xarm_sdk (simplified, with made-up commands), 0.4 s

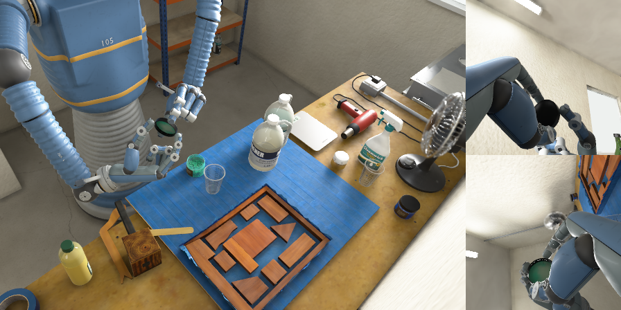R 756 -160 296, -18 69 70, 82 50 -28, 44, tips 27 26 198, 26 121 200, 11 72 102, -19 69 90. L 741 -132 309, 48 -86 -15, -46 -10 -88, 41, tips 26 -29 198, 26 -122 200, 11 -70 102, -18 -67 91. Camera 1426 -611 1090, -43 52 -74, 68 72 11
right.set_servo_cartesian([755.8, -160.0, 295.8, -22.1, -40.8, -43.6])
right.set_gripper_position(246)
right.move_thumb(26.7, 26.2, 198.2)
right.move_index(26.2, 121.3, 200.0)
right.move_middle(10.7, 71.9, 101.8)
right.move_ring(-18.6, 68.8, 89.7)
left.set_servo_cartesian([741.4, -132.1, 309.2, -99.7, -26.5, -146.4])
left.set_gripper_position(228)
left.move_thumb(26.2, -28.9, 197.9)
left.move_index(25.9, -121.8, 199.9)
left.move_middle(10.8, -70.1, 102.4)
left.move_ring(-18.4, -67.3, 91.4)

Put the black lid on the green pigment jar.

right.set_servo_cartesian([762.0, -171.8, 294.0, -22.0, -40.8, -43.7])
right.set_gripper_position(310)
right.move_thumb(26.6, 15.9, 198.1)
right.move_index(26.1, 132.1, 199.9)
right.move_middle(10.7, 69.9, 109.8)
right.move_ring(-18.6, 65.8, 96.7)
left.set_servo_cartesian([740.4, -130.1, 309.4, -99.7, -26.6, -146.4])
left.set_gripper_position(146)
left.move_thumb(27.6, -51.2, 194.7)
left.move_index(28.6, -99.0, 196.6)
left.move_middle(10.8, -71.7, 101.3)
left.move_ring(-18.4, -68.6, 89.9)
